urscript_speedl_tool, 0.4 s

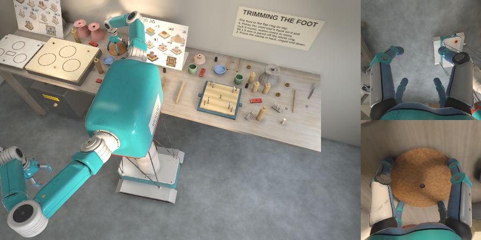R -484 1242 1398, -1 100 0, -97 -1 -24, 126, tips 0 -72 123, 70 0 124, 0 67 124, -68 0 123. L -668 1070 347, 0 100 -1, -41 0 91, 90, tips 0 52 123, 51 0 123, 0 -52 123, -52 0 123. Base. Camera 1256, 0 86 52, 100 0 0

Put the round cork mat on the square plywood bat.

speedl(in_tool([-0.003, -0.002, -0.017, 0.00, 0.00, 0.00]), a=5) # right
rq_move(0) # right
set_thumb([0.000, -0.005, 0.000]) # right
set_index([0.006, 0.000, -0.001]) # right
set_middle([0.000, 0.007, -0.001]) # right
set_ring([-0.007, 0.000, -0.002]) # right
speedl(in_tool([0.000, 0.000, 0.000, 0.00, 0.00, 0.00]), a=5) # left
rq_move(72) # left
set_thumb([0.000, 0.000, 0.000]) # left
set_index([0.000, 0.000, 0.000]) # left
set_middle([0.000, 0.000, 0.000]) # left
set_ring([0.000, 0.000, 0.000]) # left
set_base([0.000, 0.000, 0.000])
